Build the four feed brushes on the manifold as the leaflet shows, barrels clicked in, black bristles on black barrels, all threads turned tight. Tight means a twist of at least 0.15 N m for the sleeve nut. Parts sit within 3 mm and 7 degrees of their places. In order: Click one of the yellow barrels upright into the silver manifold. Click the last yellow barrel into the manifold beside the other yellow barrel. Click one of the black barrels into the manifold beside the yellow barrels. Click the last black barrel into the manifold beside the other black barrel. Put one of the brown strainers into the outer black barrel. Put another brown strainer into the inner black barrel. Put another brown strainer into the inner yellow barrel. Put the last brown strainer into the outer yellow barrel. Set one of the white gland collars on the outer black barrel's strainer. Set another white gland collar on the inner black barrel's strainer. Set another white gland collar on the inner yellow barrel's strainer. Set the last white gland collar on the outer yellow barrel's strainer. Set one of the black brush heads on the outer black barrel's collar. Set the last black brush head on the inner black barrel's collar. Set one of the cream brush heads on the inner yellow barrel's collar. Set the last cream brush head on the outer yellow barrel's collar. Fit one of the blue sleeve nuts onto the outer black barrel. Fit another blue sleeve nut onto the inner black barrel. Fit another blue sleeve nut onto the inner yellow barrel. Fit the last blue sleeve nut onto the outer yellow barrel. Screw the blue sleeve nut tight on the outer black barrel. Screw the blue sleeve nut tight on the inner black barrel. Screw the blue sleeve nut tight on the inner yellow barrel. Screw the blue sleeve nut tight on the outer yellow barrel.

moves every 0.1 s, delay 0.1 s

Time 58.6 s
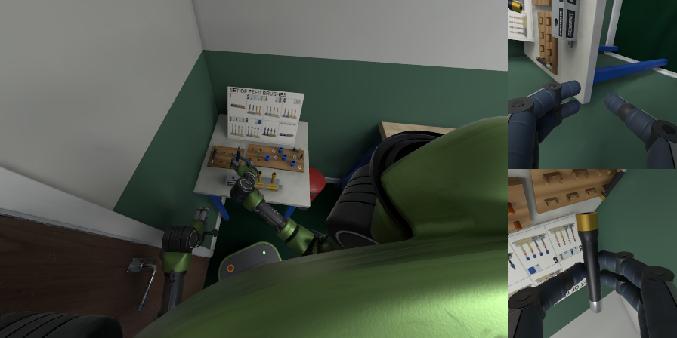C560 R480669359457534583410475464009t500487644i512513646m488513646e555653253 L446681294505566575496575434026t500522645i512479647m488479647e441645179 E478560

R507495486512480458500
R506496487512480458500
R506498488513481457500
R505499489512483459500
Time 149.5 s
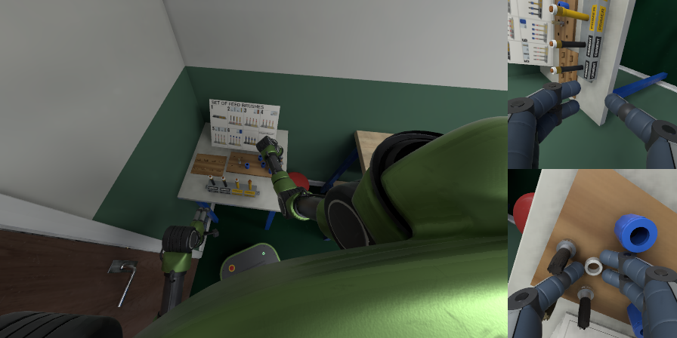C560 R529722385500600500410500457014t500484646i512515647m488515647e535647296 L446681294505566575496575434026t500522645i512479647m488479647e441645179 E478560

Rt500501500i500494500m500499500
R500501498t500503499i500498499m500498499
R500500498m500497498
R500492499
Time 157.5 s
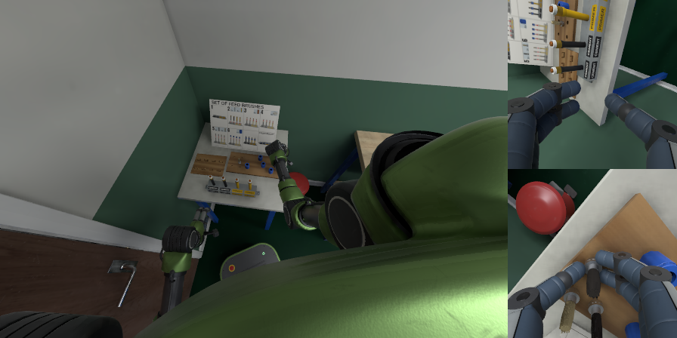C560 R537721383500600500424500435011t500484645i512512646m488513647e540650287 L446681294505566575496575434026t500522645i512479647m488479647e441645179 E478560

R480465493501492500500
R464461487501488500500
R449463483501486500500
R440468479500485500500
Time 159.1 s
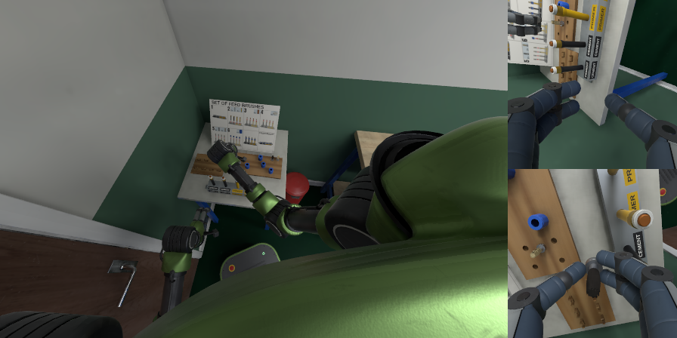C560 R465688358500600500472500404011t500484645i512513647m488513647e520648283 L446681294505566575496575434026t500522645i512479647m488479647e441645179 E478560

R444485476500487501500
R453490479500488501500
R464495483499490501500
R476499488499492500500
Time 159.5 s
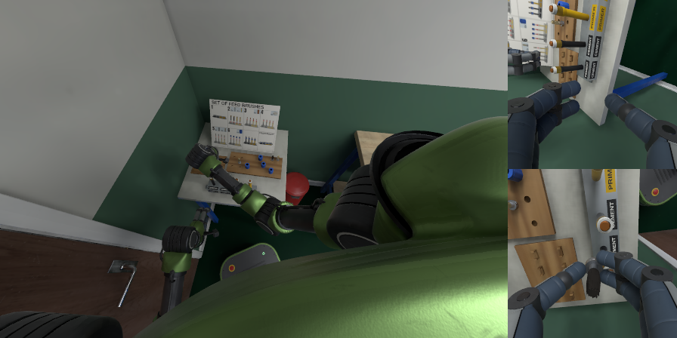C560 R447683351500600501487501401011t500484645i512513647m488513647e513645284 L447681294505566575496575434026t500522645i512479647m488479647e441645179 E478560

hold
hold
R499500499
hold
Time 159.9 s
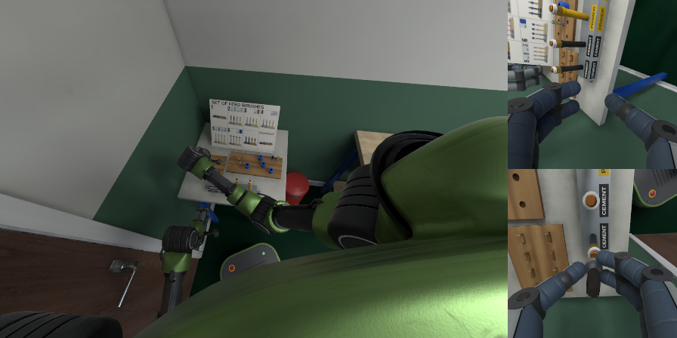C560 R442683349500600500492500400011t500484645i512513647m488513647e511645284 L447681294505566575496575434026t500522645i512479647m488479647e441645179 E478560

hold
R501504499501500500500
R500509498502500499500
R500513498
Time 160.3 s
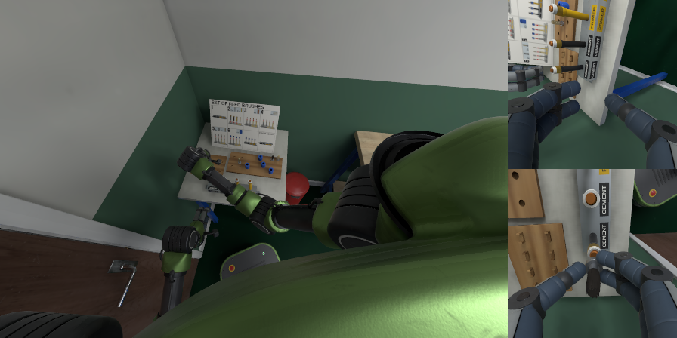C560 R441685349500600501492501400011t500484645i512513647m488513647e511645284 L446681294505566575496575434026t500522645i512479647m488479647e441645179 E478560

R500514498502500499500
R501514499
R501513499
R501509499
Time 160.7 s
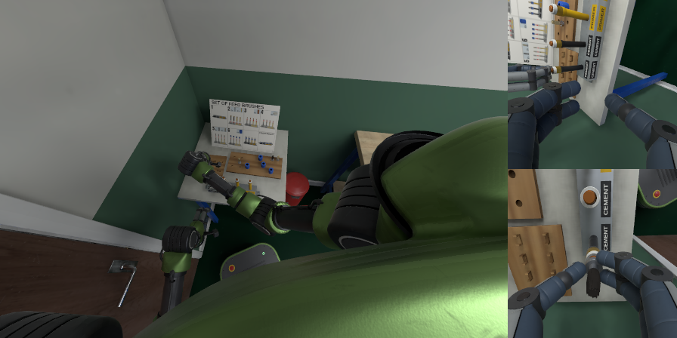C560 R441689348501600502492502400011t500484645i512513647m488513647e511645283 L447681294505566575496575434026t500522645i512479647m488479647e441645179 E478560

hold
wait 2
Rt500501500m500499500
R501499499t500501500i500500501m500500501
R501491499t500498500i500502500m500502500
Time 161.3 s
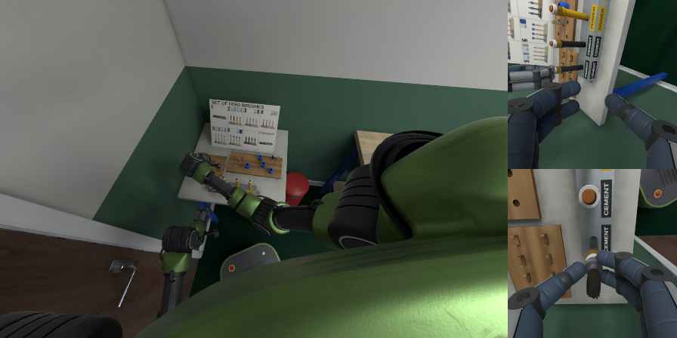C560 R441690348501600502492502400012t500484646i512513647m488514647e511645283 L446681294505566575496575434026t500522645i512479647m488479647e441645179 E478560

R501480500t500497500i500503500m500503500
R502464500501501501500t500496499i500504499m500504499
R506454501501502503500t500498500i500505500
R522461508502505505500t500499500
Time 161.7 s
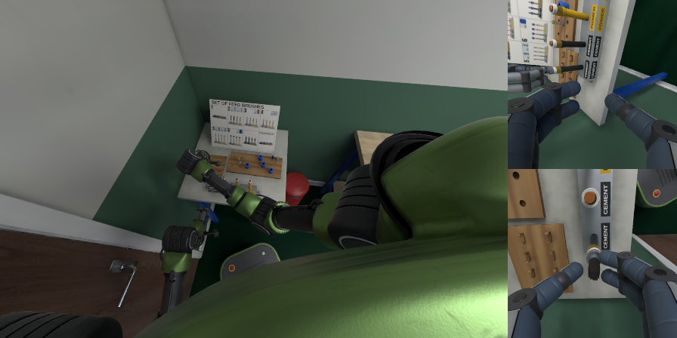C560 R442681349500600503491503400019t500481645i512517647m488517646e511645283 L447681294505566575496575434026t500522645i512479647m488479647e441645179 E478560

R540475517503509507500i500502500
R554495525503511506500
R560508529502512504500
R561517531501512502500
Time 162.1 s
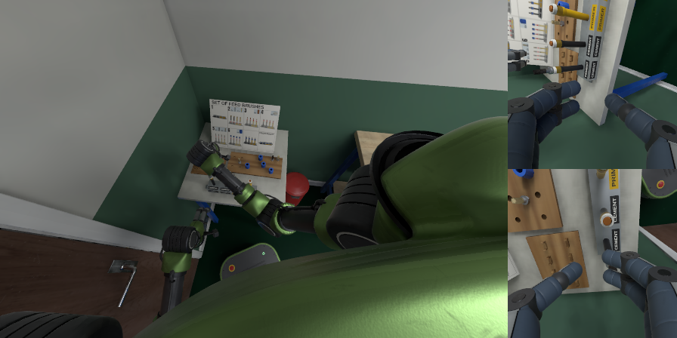C560 R456677356494600506480505402021t500480645i512519647m488518646e519648283 L446681294505566575496575434026t500522645i512479647m488479647e441645179 E478560

R561520532501512500500
R560522532501512499500
R560523531500512499500
R560523531500512499500
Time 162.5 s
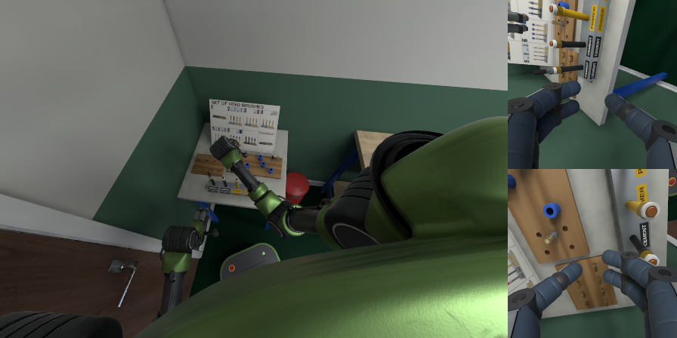C560 R475684366494600507467505406021t500480645i512519647m488518646e527650282 L446681294505566575496575434026t500522645i512479647m488479647e441645179 E478560

R560523531499513498500
R560523531499513498500
R560523531499512498500
R560523531499512498500
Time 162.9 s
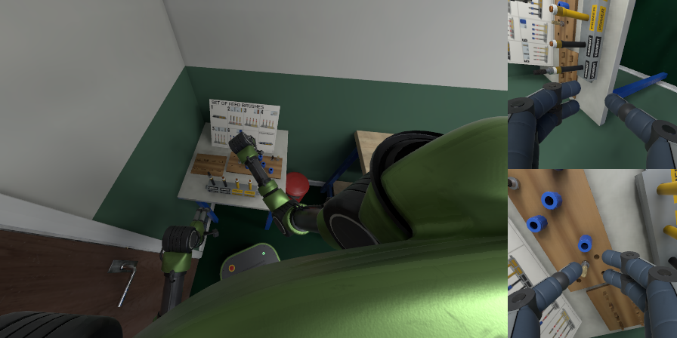C560 R495692377497600506454504411021t500480645i512519647m488518646e531650284 L446681294505566575496575434026t500522645i512479647m488479647e441645179 E478560

R560523531499512498500
R559524531499512498500
R557524530499512498500
R552524527498511499500
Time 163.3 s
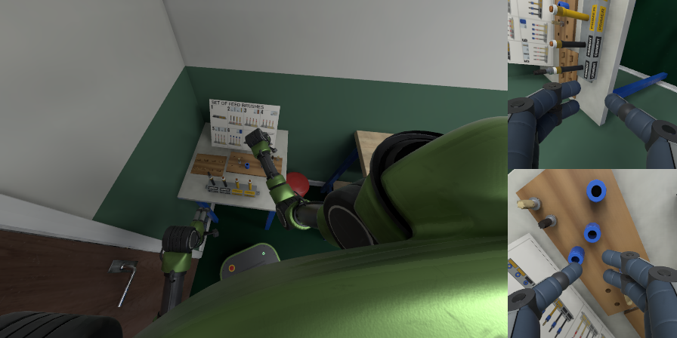C560 R514700388499600504443503418021t500480645i512519647m488518646e534649290 L446681294505566575496575434026t500522645i512479647m488479647e441645178 E478560

R545524522498510499500
R533524516498509500500
R522523510498507500500
R512516505498504500500
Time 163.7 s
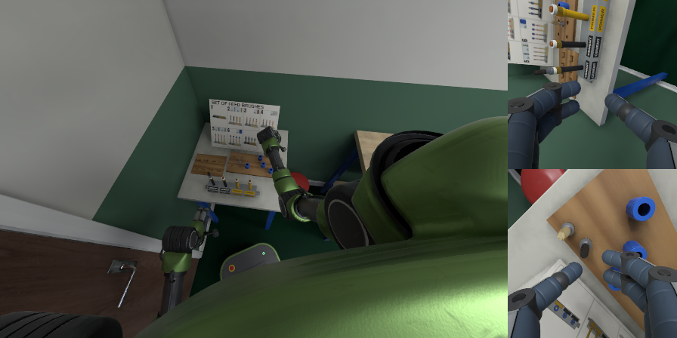C560 R526708394500600501434501425021t500480645i512519647m488518646e536647296 L446681293505566575496575434026t500522645i512479647m488479647e440645178 E478560

hold
hold
hold
hold
R501507499
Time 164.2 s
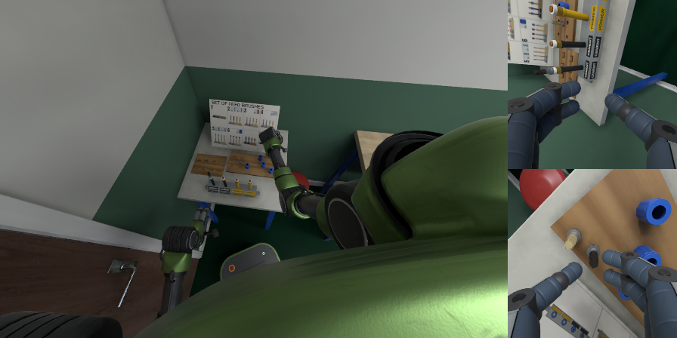C560 R528710395500600500433500426021t500480645i512519647m488518646e536646298 L446681293505566575496575434026t500522645i512479647m488479647e440645178 E478560

R501516499
R501523499
R501526499
R500524499
